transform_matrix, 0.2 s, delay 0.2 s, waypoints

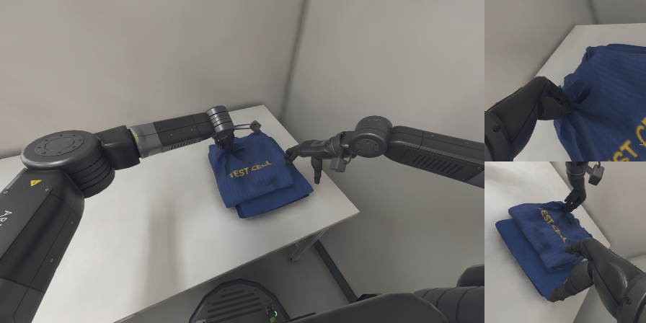R 406 -284 926, 0 0 -100, 82 57 0, 96, tips 15 -10 124, 21 99 126, 4 104 125, -13 104 121, -28 102 103. L 592 -75 891, 0 0 -100, -98 18 0, 0, tips 15 -44 125, 22 -55 127, 2 -52 125, -13 -48 122, -28 -51 110. Base. Head -12 45. Camera 98 -20 1365, 65 -14 -74, -21 -98 1
right matrix: -0.572 0.820 0.002 0.406 0.820 0.572 0.004 -0.284 0.002 0.004 -1.000 0.926; gripper: 0.096; thumb: 0.015 -0.010 0.124; index: 0.021 0.099 0.126; middle: 0.004 0.104 0.125; ring: -0.013 0.104 0.121; little: -0.028 0.102 0.103
left matrix: -0.176 -0.984 0.002 0.592 -0.984 0.176 -0.002 -0.075 0.001 -0.003 -1.000 0.891; gripper: 0.000; thumb: 0.015 -0.044 0.125; index: 0.022 -0.055 0.127; middle: 0.002 -0.052 0.125; ring: -0.013 -0.048 0.122; little: -0.028 -0.051 0.110
base: 0.000 0.000 0.000
head: -0.208 0.785

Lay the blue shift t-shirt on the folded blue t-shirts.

right index: 0.021 0.103 0.125; middle: 0.004 0.105 0.125; ring: -0.013 0.103 0.122
left matrix: -0.176 -0.984 0.003 0.592 -0.984 0.176 -0.001 -0.075 0.001 -0.003 -1.000 0.891; gripper: 0.041; thumb: 0.015 -0.018 0.124; index: 0.021 -0.074 0.125; middle: 0.005 -0.074 0.125; ring: -0.013 -0.073 0.122; little: -0.028 -0.073 0.109
base: 0.000 -0.001 0.000
head: -0.209 0.795
